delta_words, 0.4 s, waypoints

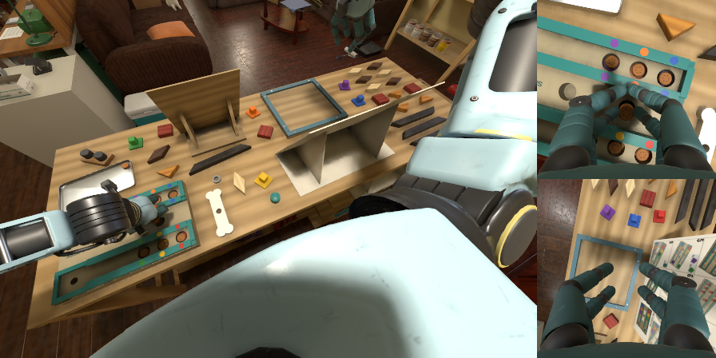R 239 265 616, 27 94 21, 61 0 -79, 32, tips 19 -24 131, 19 24 131, -19 24 131, -19 -24 131. L -335 488 158, -28 90 33, 77 1 64, 0, tips 19 9 129, 19 -8 128, -19 -18 131, -19 18 131. Base. Camera 557, 0 88 48, 100 0 0

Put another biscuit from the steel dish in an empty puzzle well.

R right 0 open 1t500500500i500500500m500500500r500500500 L right 1 down 13 tipaway 0 open 25t500513502i500485503m500496500r500504500 B500500500
